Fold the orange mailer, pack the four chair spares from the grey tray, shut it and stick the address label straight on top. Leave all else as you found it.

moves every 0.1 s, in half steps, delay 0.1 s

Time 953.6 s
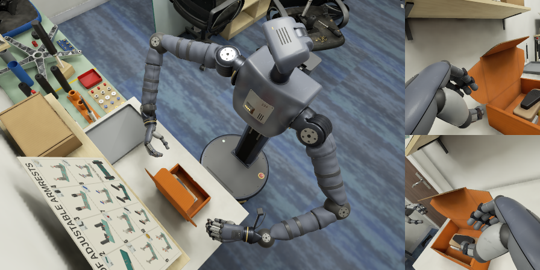C563 R473776368574529439437497423030t515524624i521570625m504569625r488570621l473572609e468715474 L533781288436563545577557529029t515475624i521431625m504431625r487430622l473428610e653748300

R460510504494528477500 L494500484535488505500
R453508489490528481500 L494498484534486503500
R438506468484528485500 L492498485534486503500
R429506453481528488500 L492500485535488505500
R424506445479530490500 L492500485537488504500
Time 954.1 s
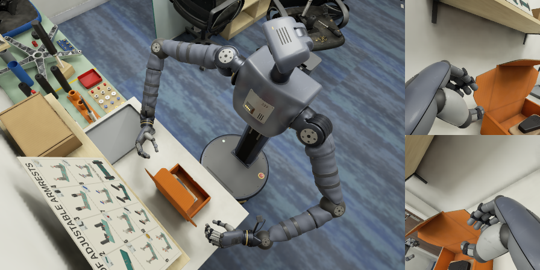C563 R457778362558508419419501442030t515524624i521570625m504569625r488570621l473572609e468723470 L531780284428544555570545556029t515475624i521431625m504431625r487430622l473428610e651753302

R439504456483524492500 L492500485537488504500
R472500479 L494498484535488505500
R495498494 L495498486535488505500
L495498488535488505500
L495498488534488503500
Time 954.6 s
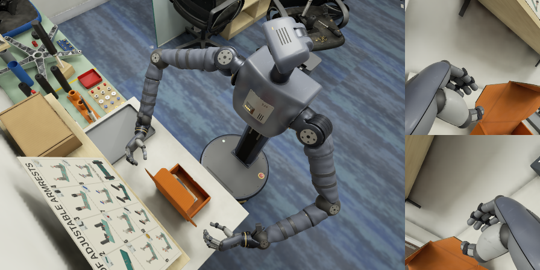C563 R449778355549500413413500451030t515524624i521570625m504569625r488570621l473572609e467729464 L529779280421521557561525575029t515475624i521431625m504431625r487430622l473428610e650756304

L493500487534488503500
L493500487535488505500
L495498486535486505500e496518517
L495498490528490503500e497514514
hold
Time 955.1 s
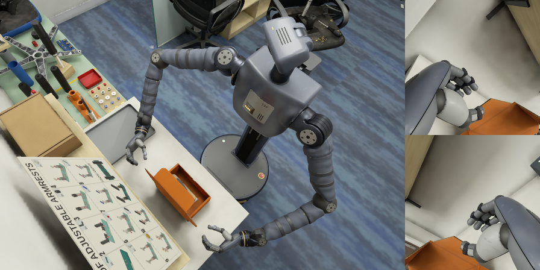C563 R449778355549500413413500451030t515524624i521570625m504569625r488570621l473572609e467729464 L527778277414500551551501586029t515475624i521431625m504431625r487430622l473428610e649760307

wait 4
R500498500
hold
R500498502
hold
hold
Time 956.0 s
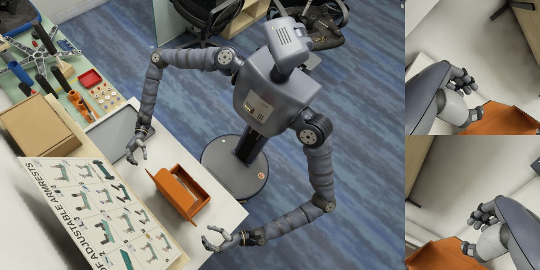C563 R449778356549500413413500451030t515524624i521570625m504569625r488570621l473572609e467728464 L527778277414500551551500586029t515475624i521431625m504431625r487430622l473428610e649760308

hold
Le503488490
Le504478480
Le504474476
Le502474476
Le500472478
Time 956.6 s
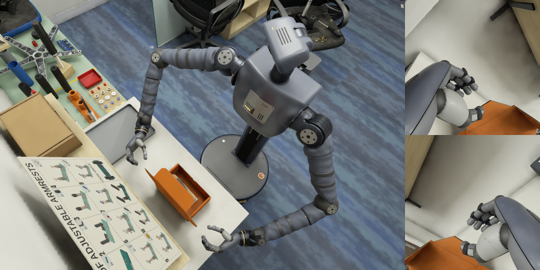C563 R449778356549500413413500451030t515524624i521570625m504569625r488570621l473572609e467729464 L527778277414500551551500586029t515475624i521431625m504431625r487430622l473428610e649755303

Le498472478
Le498472476
Le495470474
Le493468475
Le492468477
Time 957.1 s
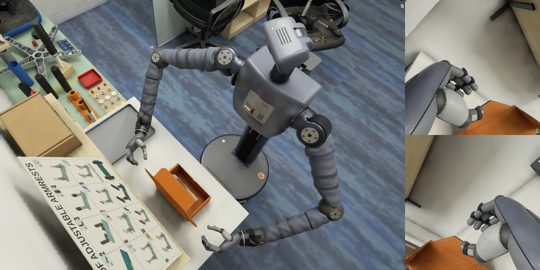C563 R449778356549500413413500451030t515524624i521570625m504569625r488570621l473572609e467728464 L527778277414500551551501586029t515475624i521431625m504431625r487430622l473428610e648747296

Le490468477
Le487466475
Le485466475
Le484466478
Le482466478
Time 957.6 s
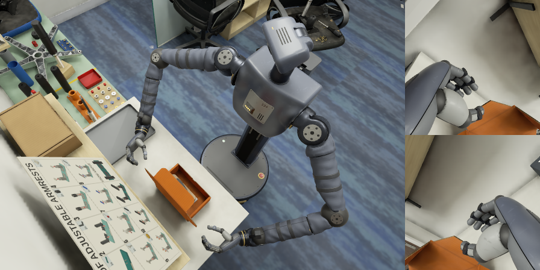C563 R449778356549500413413500451030t515524624i521570625m504569625r488570621l473572609e467728464 L527778277414500551551500586029t515475624i521431625m504431625r487430622l473428610e644738290

hold
Le495490494
hold
hold
hold
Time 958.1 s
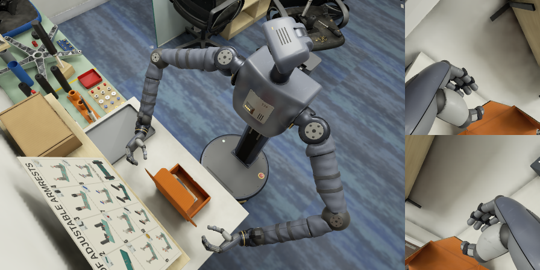C563 R449778356549500413413500451030t515524624i521570625m504569625r488570621l473572609e467728464 L527778277414500551551500586029t515475624i521431625m504431625r487430622l473428610e642735288

R516500476t500501500i500499500r500499500l500499500 L476500517t500498500i500499500r500501500l499501500
R531500453t500502500i500498500m500498500r500498500l500498500 L453500531t501493499i500502500m500501500r500502500
R535500448t500506499m500499500 L449500533t500498500i500499500m500500501l500501500
R530500457500502500500t500502500i500498500m500498500r500498500l500498500e500514478 L457500530t500493499i500503500m500502500r500502500l500502500
R529500465t500505499i500498500e500510480 L465498532t500501500i500499500m499500500
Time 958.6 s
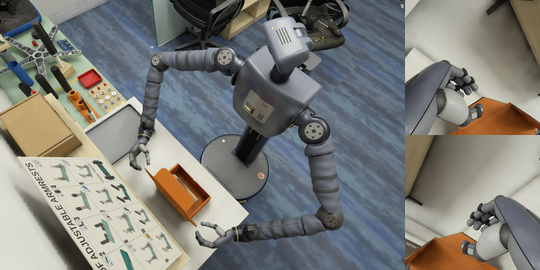C563 R455778347549500413413500451025t515528624i521568625m504568625r488568621l473570609e467732460 L518778282414500551551500586025t515471624i521432625m504431625r487432622l473429610e637739289

R525500473t500499500i500499500 L475498527t500494499i500503500m500502499
R517500484t500505499i500497500m500498500 L485500516t500504501i500501501m500502500
Rt500498501i500500501m500499500 Lt500497500i500501500
Ri500501500 Lt500504501
Rt500501501i500496500m500496500r500496500l500496500 Lt500499501i500504500m500503500r500504500l500505500
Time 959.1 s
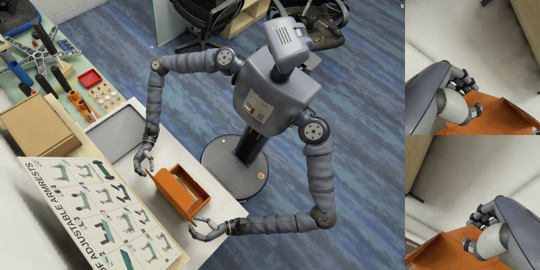C563 R459778342549500413413500451022t515529624i521566626m504566625r488567621l473569609e468734457 L513777287414500551551500586020t515469624i521434625m504434625r487433622l472431610e635742289

Rt500504500i500494500m500495500l500495500 Lt500498500m500505500r500505500l500506500
Rt500505500m500495500r500496500l500495500 Lt500496500i500504500r500505500l500506500
Rt500505500i500494500m500495500r500496500l500495500 Lt500496500i500505500m500505500r500505500l500506500
Rt500504500i500494500m500495500r500496500l500495500 Lt500497500i500505500m500505500r500505500l500506500
Rt500505500i500493500m500495500r500496500l500495500 Lt500496500i500505500m500505500r500505500l500506500
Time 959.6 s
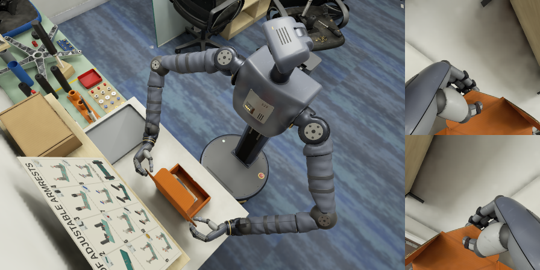C563 R459778342549500413413500451008t515535625i521557626m504558625r488561621l473561609e468734457 L513777287414500551551500586010t515466624i521441625m504441625r487441622l472440610e635742289

Rt500505500i500493500m500495500r500495500l500494500 Lt500496500i500505500m500505500r500505500l500506500
Rt500505500m500495500r500496500l500495500 Lt500496500i500505500m500505500r500505500l500505500
Ri500497499m500495500r500495500l500495500 Lt499496500i500505500m500505500r500505500
Rt500508497i499493498m500499499r500491500l500493500 Lt500497499i500502499m500500499r501505500
Rt501517493i499490496m500498498 Lt501489496i499504498m500501499l501502499
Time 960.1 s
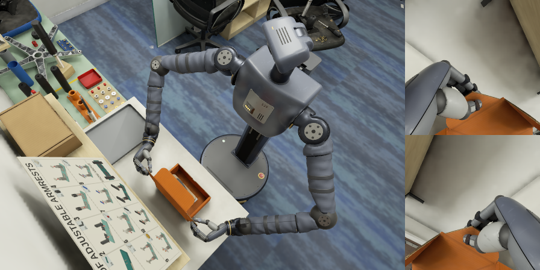C563 R459778342549500413413500451000t515538625i521553626m504553626r488553622l472554610e468733458 L513777287414500551551501586001t515463625i521447626m504447625r487448622l472446610e635742289

Rt502523490i499487495m500496497r500494499l501498499 Lt502481492i499508496m500503498r501503499l501502499
Ri499488495l501498499 Lt502479491i499510496m501504498r500504498
Rt502523490i498487494r501496498 Lm501505498
Ri498486494l500499500 Li499511496l500501500
Lr501504498
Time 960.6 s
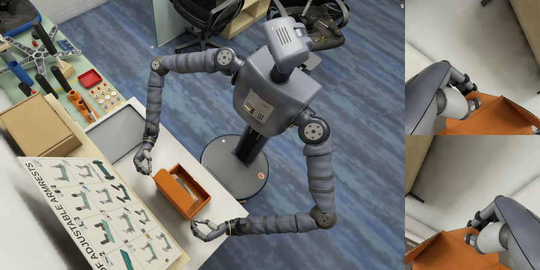C563 R459778342549500413413500451000t515539624i521552626m504552625r487550622l472551610e468734457 L513777287414500551551501586000t516460624i521447625m505448625r487449622l472447609e635742289

Rt502522491
R500498502500502500500 L502500502500498500500t502481492l500501500
R507498505500514500500 L505500510500486500500
R515498511500528502500 L510500517500472498500e529536527
R522496514500534502500l501498499 L514498521498466498500
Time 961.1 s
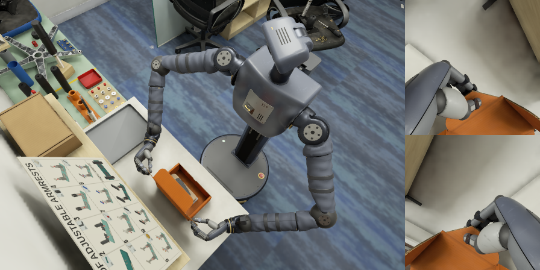C563 R460778342539501408408500461000t516539624i523552626m504552624r487550622l472551610e470736461 L513777288409500542542501591000t516460624i520447625m505448625r487449622l472448610e638746292

R523498512500534502500 L514498521498466498500l501502499
R521498508500534502500 L510500521500466498500
R521500506502534502500 L508502521500466498500
R523498506500534502500 L506500523498466500500
R525500506500534502500e510530479 L507500525498466500500
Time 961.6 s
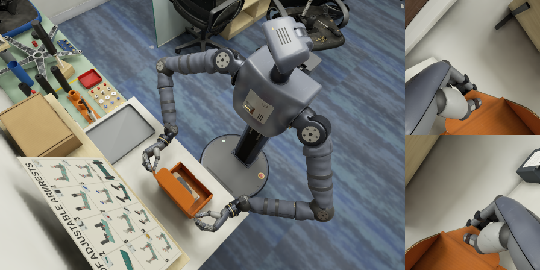C563 R465777345509502400400498491000t516539624i523552626m504552624r487550622l473551609e474743463 L516777292401502511511503599000t516460624i520447625m505448625r487449622l472448609e640754299

R524500504500534502500 L505502526498466498500t501482493i500511495m500505497
R526500501500534502500 L503502526498466498500
R530502499500536502500 L499502530500464500500
R534502497500534502500 L497502534500466500500e454546543
R539502490500532502500 L492504539498468500500e448544545
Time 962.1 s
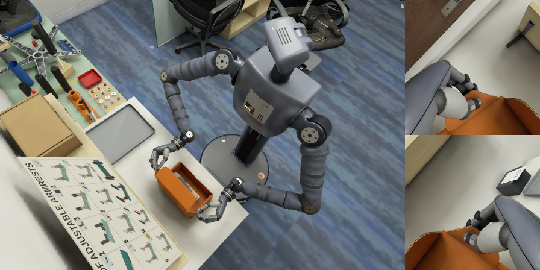C563 R470777346476503403403495524000t516539624i523552626m504552624r487550622l473550609e479754455 L518777298402503479479505598000t516460624i522447625m504448624r487449622l472448609e632766308

R543504486498530502500 L486504544498470500500e443544552
R546506481498526500500 L481506550500474500500
R548506479500520500500t500522491i497484494m501498500r501496498l499500500 L479508548500480500500
R534506482 L485506532500490500500
Rt500521491m501495498 Li499511496
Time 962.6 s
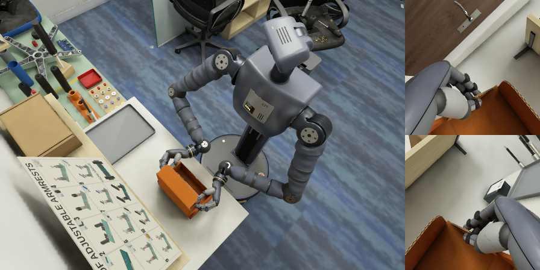C563 R479778344455503411411494545000t517540624i525555627m504555626r487552622l473550609e488765443 L516778307410503457457507590000t516460624i522445626m504445625r487448622l473450609e620775321

L491504509
Ri494480492m500493497
hold
R511502493 L493506509t500483493m500509496
R524514504 L506516519
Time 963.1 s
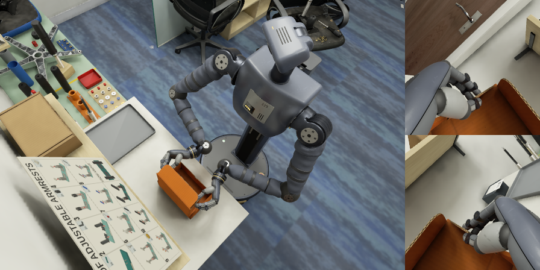C563 R479778344454503411411494545000t517539624i526555627m505555626r488551622l473550609e489766443 L516778307410502457457507590001t516460624i522444626m504445625r487448622l473450609e620775321

R538526516e509508509 L519530532
R541534524i493479491e511510513 L528538537
R539540524e514510517 L527544533
R535546525e516510517 L529546529i497515494m501510496
R528544523 L527544525
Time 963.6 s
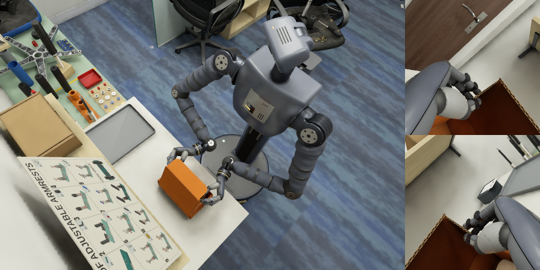C563 R487786352455501411411494545000t515540624i525555627m504554626r488551622l473550609e492768447 L524786315410502457458507590000t516460624i523444626m504445625r487449622l473450609e625777325

R519528512t503520492 L514528517
R510512501 L503512508
hold
L498504504
Rt504519493i495480492 Lt501485494i499512495
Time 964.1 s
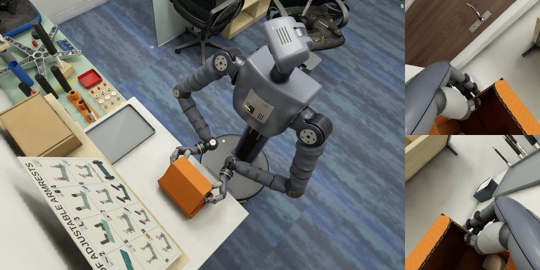C563 R489790355455502411411494544000t514540624i525555627m504554626r488550622l473550609e494769448 L526790316409502458458507590000t515460624i522445626m504446626r487449622l473450609e627778326

Rt504516494i495482493m500495497 Lt501488496i499510496m501508495
Rt503512496i498487495m500496498r500497498 Lt501490497r501503499
Rt501504499i503495499m500499500r500499500 Lt500491497i498508497m500507496
Rt499500500i502501500m500501500r500501500l500501500 Lt500491497r500502499
Rt499498500i502502500m500502500r500503500l500503500 Lt500492497m500506497
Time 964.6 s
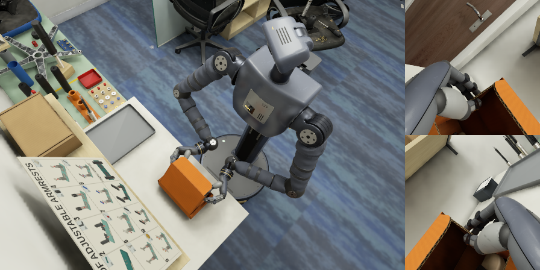C563 R489790354456503410410494544003t515538625i523556627m504555626r487551622l473550609e494769448 L526790317409502458458507590001t515461624i521445626m504446625r488449622l473450609e627778326

R502498496500498500500t499497500i502506501m500503500r500504500l500504500 Ll500499500
R502498496t499497499i502506500m500505500r500505500l500505500 Lt501492498
Rt500493499i500512499m500507499r500509500l499509500
Rt500496500i499511498r500509500 Lt500492498
Rt501498500i498511496r500506500l499508500
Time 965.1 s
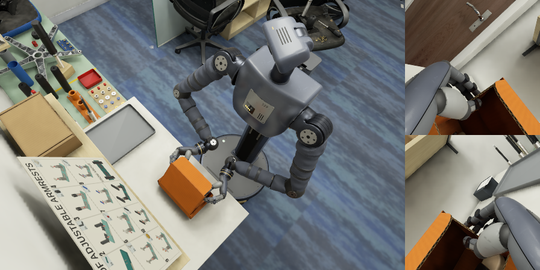C563 R490790354456503410410494543018t514531624i523566627m504563625r487561622l472560609e494769448 L526790317409503458458507591001t516461624i521445626m504446625r487449621l473449609e627778326

Ri498502497l500505500
R500500502500498500500t501496500i498499499m500503500r500504500l501507500 Ll500499500
R499496514502484500500i499496501
R499492526502470500500t500495500i500500501m500505500r500505500l500505500
R497492532502464500500m500503500
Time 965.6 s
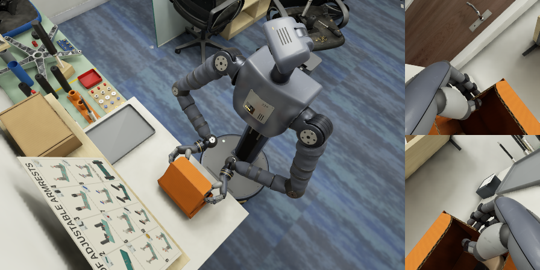C563 R490789357467504406406493532025t515527624i521567625m504567625r487567622l473569609e490765454 L526790317409503458458507591000t515461624i521446625m504447625r487449622l473448609e627778326

R495494531504464500500t500496500i500502500m500503500r500504500l500504500
R490492525506464499500m500501500r500502500e455436551
R486490523506462499500t500497500i500503500m500502500r500503500l500503500
R482488522504462500500i500502500
R480486522504464500500t500497500i500503500m500503500r500503500l500503500
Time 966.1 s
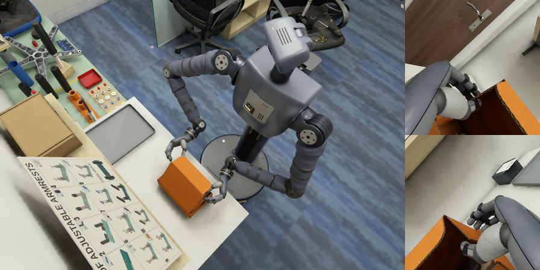C563 R489787363502508400400493497033t515523624i521571625m504571625r487571622l473573609e479748469 L526790317409503458459507591000t515462624i521446625m504447625r487449621l473448609e627778326

R480488520504464500500m500502500
R480488520506464499500t500497500i500503500m500503500r500503500l500503500
R480486520506464499500
R480486518506464501500t500497500i500503500m500503500r500503500l500503500
R482484506513470509500
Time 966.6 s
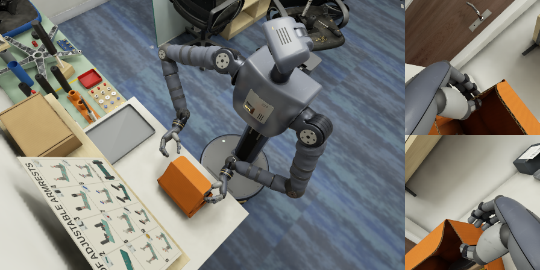C563 R485783369535513407407494464040t515520624i521575625m504575625r487575622l473577609e475731479 L526790317409503458459507591000t515462624i521446625m504447625r487449621l473448609e627778326

R485480493520476516500t500497500i500503500m500502500r500502500l500503500
R487476487522478522500
R487476487522478522500t500497500i500502500m500502500r500502500l500502500
R489478487522478522500r500502500
R489478487522480522500t500497500i500502500m500503500r500503500l500502500
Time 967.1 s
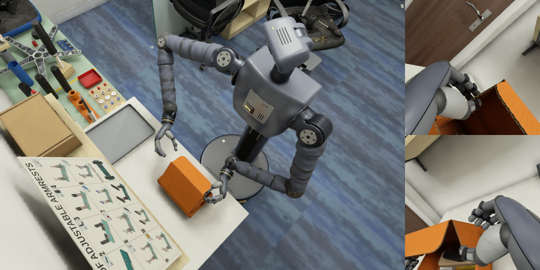C563 R482778367550538422419488442047t515516624i521578625m504578625r487578622l473581609e474721483 L526790317409503458459507591000t515462624i521446625m504447625r487449621l473448609e627778326

R487478487524480522500
R488478485522480522500t500497500i500503500m500503500r500503500l500503500
R493480487518482518500
R495482488516484515500e500498498
R497486490516486515500t501498500i500502500m500502500r500502500l500502500e500504496 Le498498496
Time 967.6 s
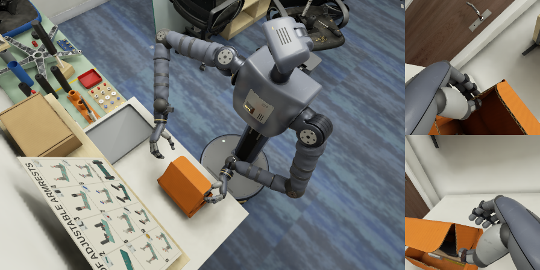C563 R479774364552561441433487427054t514513624i521581625m504581625r487582622l473584609e472717483 L526790317409503458459507591000t515462624i521446625m504447625r487449621l473448609e627778326

R507486485518490516500e499512492
R512484477520494518500m500501500e497520486 L498500502
R517484470520498522500t500498500i500502500m500501500r500502500l500501500
R528480463523502524500m500501500r500501500
R536478456525506526500t500498500i500502500m500502500r500502500
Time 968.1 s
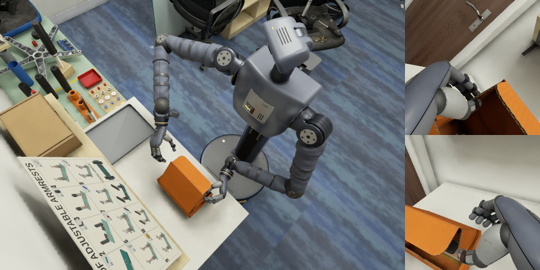C563 R483770358542580457439490421058t515510624i521584625m504583625r487584622l473586609e471722477 L526790317409503458459507591000t515462624i521446625m504447625r487449621l473448609e627778326

R540478454525508528500m500502500l500501500
R542480454525508530500t500498500i500502500m500503500r500503500l500500501 Li500505498m500504498r501501500l500499500
R542480456525506530500t500498500
R544484453525506528500t500497500i500502500m500502500r500502500l500500501
R549490447524508524500l500503499e494512356
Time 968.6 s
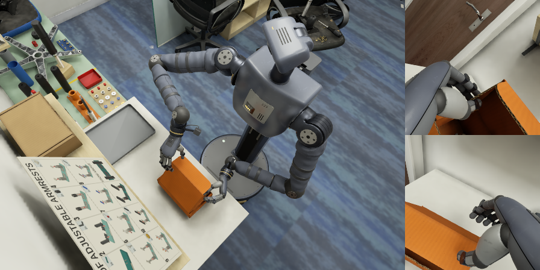C563 R494765346516596475436491423064t515507624i521586625m504586625r487587622l473587610e465731449 L526790317409503458459507591000t515462624i521446625m504447625r488449622l473447609e627778326

R554498438524510520500e506506345
R561508430522510518500e524508343
R567514423518510516500e543510347
R570518419516510515500e560506353
R558514434513508511500e555502388
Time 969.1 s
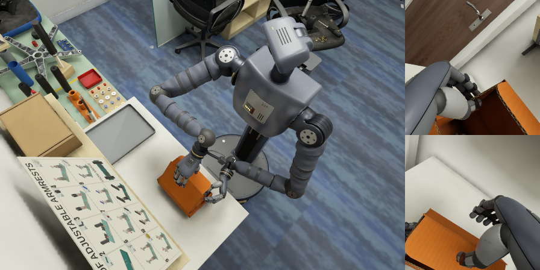C563 R510767326498600493430494429066t515506624i521587625m504587625r487588622l473590609e474733407 L526790317409503459459507591000t516462624i521446625m504447625r488449622l473447609e627778326

R531508469507504505500e531498445
Re509500487
hold
R498500502
hold
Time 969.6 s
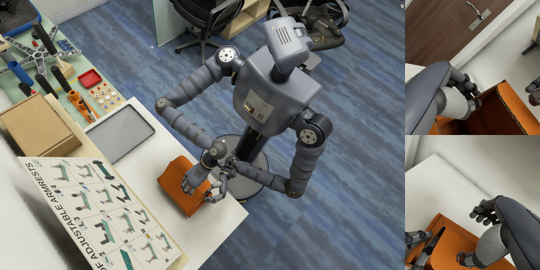C563 R514768323496600496429494430066t515506624i521587625m504587625r487588622l473590609e478733400 L526790317409503459459507591000t516462624i521446625m504447625r488449622l473447609e627778326

R502500498
R500500498
hold
hold
R496518504
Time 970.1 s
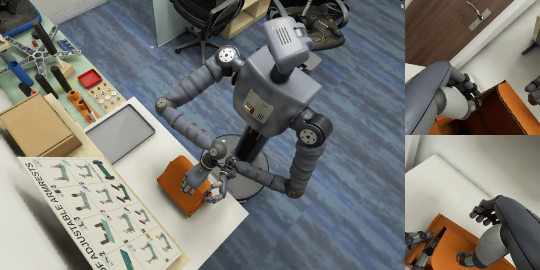C563 R514768322496600496429494430066t515506624i521587625m504587625r487588622l473590609e478733400 L526790317409503459459507591000t516462624i521446625m504447625r488449622l473447609e627778326

R493534511500502500500 Lt502482492i499510496m500507496r500504498
R497538512 Lt504468483i498517492m501511494r500505497
R503532510 Lt504470485i498516493m501509495
R503520508 Lt501490497i499505498m500503499r501501500
Lt499502500i499498500m499499500r500499501l500499500
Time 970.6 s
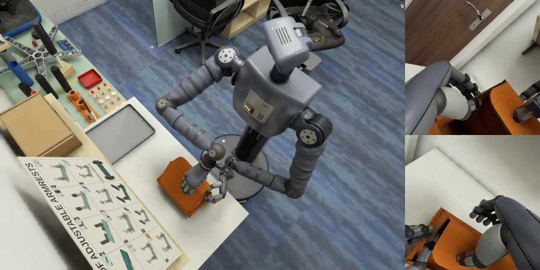C563 R514776325496600496429495430066t515506624i521587625m504587625r487588622l473590609e478737403 L526790317409503458459507591000t516461624i519447625m504448624r487449621l473447609e627778326

Lt500503500i502497500m500497500r500497501l500498500
Lt500504500i501496500m500496500r500496500l500496500
Rt499500501 Lt500504500i501495500m500495500r500495500l500495500
Lt500506501i500493501m500493501r501492499l500493500
Lm500494501r500491500l499492500
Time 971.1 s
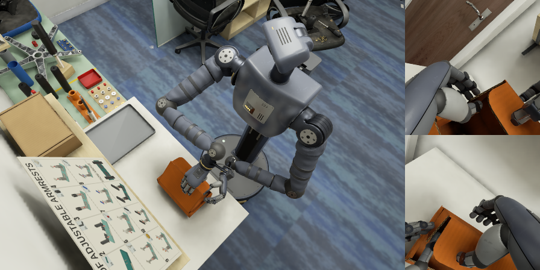C563 R514776325496600496428495430066t515506625i521587625m504587625r487588622l473590609e478737403 L526790317409503459459507591011t516467624i521440625m504441625r488443622l473441609e627778326

Lt499503500
Lm500498500
Li500499500
Rt500500499
L502500500498502500500t500503500i500497500m500497500r500497500l500497500
L512496503496512496500i500497500
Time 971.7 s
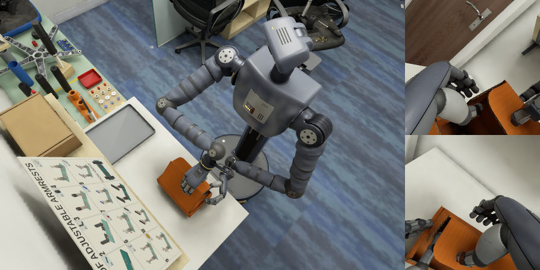C563 R514776325496600496429495430066t515506624i521587625m504587625r487588622l473590609e478737403 L526790317409503459460507591019t515471624i521436626m504436625r488435622l472434609e627777326

L522492504495524490500t500503500i500496500m500496500r500497500l500496500
L526492501495530488500t500503500r500497500l500497500
L526492499495530488500t500503500i500497500m500497500r500497500l500496500
L523490494495530488500
L521488490497530488500t500503500i500497500m500497500r500497500l500497500e545444443
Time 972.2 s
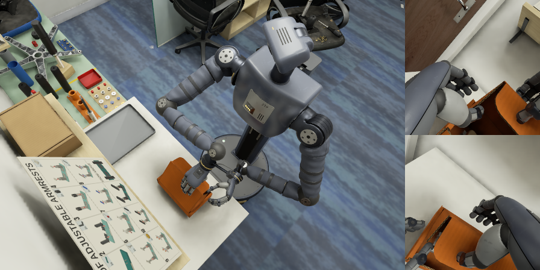C563 R514776325496600496429494430066t515506624i521587625m504587625r487588622l473590609e478737403 L532788318402511484485514598029t515475624i521431626m504431625r487431622l473428609e641768314

Rt499500500 L519486486497530486500
L518486484497530486500t501503500i500497500m500497500r500497500l500497500
L518486482497530486500
R500500500 L518486484497530486500t500503500i500497500m500497500r500497500l500497500
L517486484497530486500t500503500
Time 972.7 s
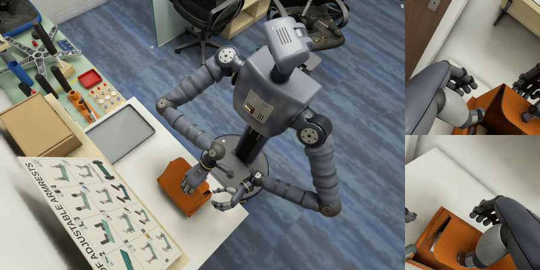C563 R514776325496600496429494430066t515506624i521587625m504587625r487588622l473590609e478737403 L537785315404524511516517597036t515479624i521427626m504427625r487427622l473424609e652750301

Rt500500501 L514488478497528486500t500504500i500497500m500497500r500497499l500497500
L498500458496526482500t500508500i500492500m500492500r500492499l500495500
L480514438496526478500t500503500i500497500m500497500r500497500l500497500
L471522427494524477500t500510500i500490500m500491500r500491500l500490500
L469522427494524477500t500503500i500497500m500497500r500497500l500495501
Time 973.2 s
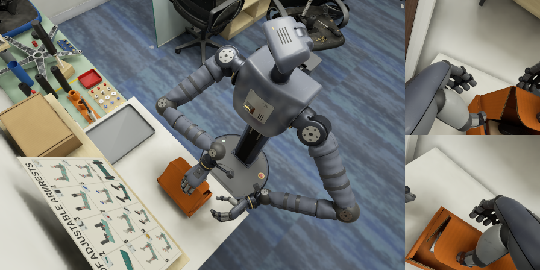C563 R514776325496600496429494430066t515506625i521587625m504587625r487588622l473590609e478737403 L536787303415541533543516589051t515486624i521420626m504420625r487419622l473417609e655737294

Rt500501500 L463522433496522476500t500510500i500490500m500490500r500490500l500491499
L452522443496518480500t500503500i500497500m500497500r500497500l500498500
L437524454496514484500t500510500i500490500m500490500r500490500l500494498
Rt501500499 L424526461497512486500t500504500i500497500m500496500r500497500l500497499
L414526466497510490500t500510500i500491500m500491500r500491500l500492497
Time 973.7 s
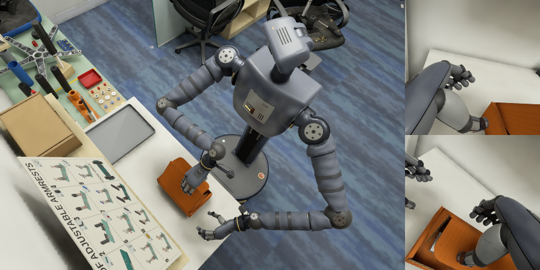C563 R514776325496600496429494430065t515506625i521587625m504587625r487588622l473590609e478737403 L521794288430555545559510580074t515497625i521408626m504408625r487408622l473408608e640736288

L413526471497508490500t500505500i500496500m500496500r500496500l500495498
L417528478497506492500t500507500i500494500m500494500r500493500l500495498
L424528486497506494500t500503500m500496500
L440534502497504494500
L453532517498502496500
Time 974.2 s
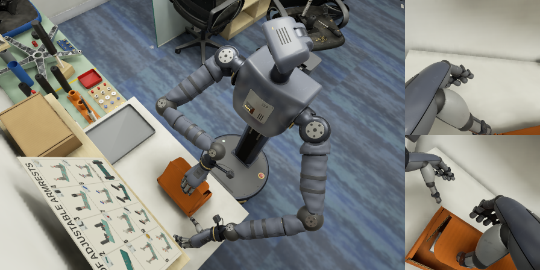C563 R514776325496600496429494430066t515506624i521587625m504587625r487588622l473590609e478737403 L500802284437561549565507575089t515505625i521401626m504401625r487400622l472401605e617742288

L468530525
Rt500501501 L481526530
L495518527
L504510520
L505504510
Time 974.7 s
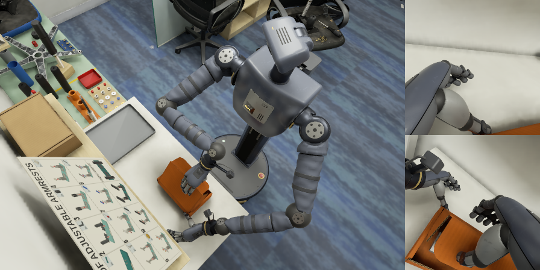C563 R514776325496600496429495430065t515507625i521587625m504587625r487588622l473590609e478737403 L495808291438561549566507575089t515505625i521401626m504401625r487400622l472401605e612745290

hold
hold
R505514506496500502500t500503500i500498500m500498500r500498500l500497501 Lt500502499i500500499
R509526509493500507500t501507500i500496500r500496500l500495501 Lt500503499
R511532511493500509500t501521498i499488499m500494499r500496500
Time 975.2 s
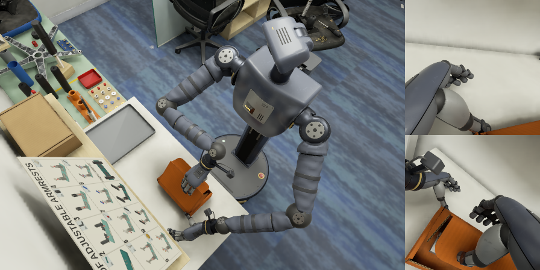C563 R514778326494600494429491430061t515509625i521585625m504586625r487586622l473587609e478739404 L495808291438561549566507575088t515504625i521402625m504401625r487400622l472401605e612745290

R511534511491500509500t501518498r500495500l500495500e505514506
R511532511489500509500t501511499i500492500m500493500r500494500l500495500 Lt501504499
R511532511489500511500t501500500r500491500l499492500
R507532509489500513500t500499500
R507530505485500516500t500501500i500497500m500499500 Lt501504499
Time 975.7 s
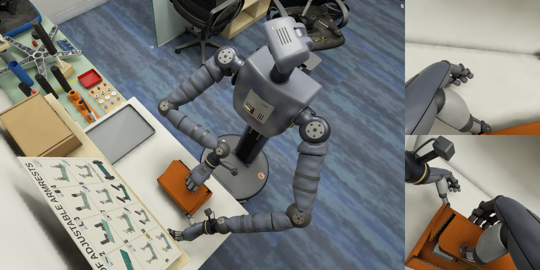C563 R517786328484597483430477432046t515516624i521576625m504578625r487576622l472577610e480743405 L495808291438561549566507575088t515505624i521401625m504401625r487400622l472401605e612745290

R505526506482500520500t500504500i500499500m500501500r500499500 Lt501504499
R502522504482500520500t500508499i500497500m500497500l500497500
R500514502489500513500l500496500 Lt501505499
Rr500499500
R498506500
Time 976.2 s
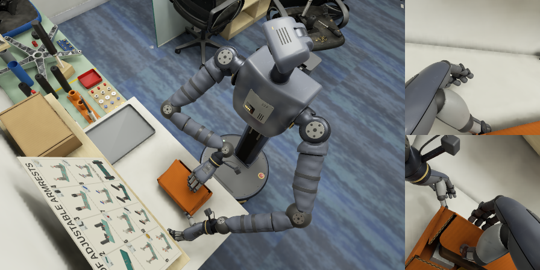C563 R517789328471592472435460436041t515519624i521575625m504576625r487574622l472573610e482747406 L495808291438561549566507575089t515505624i521401625m504401625r487400622l472401605e612745290

Rt500503500
R498508500498500502500r500499500
R502520504491502509500t500505500i500496500m500497500l500498500e508508497
R507532509485502516500t500504500i500497500m500498500l500499500
R509534511487500515500t500501500i500499500m500501500
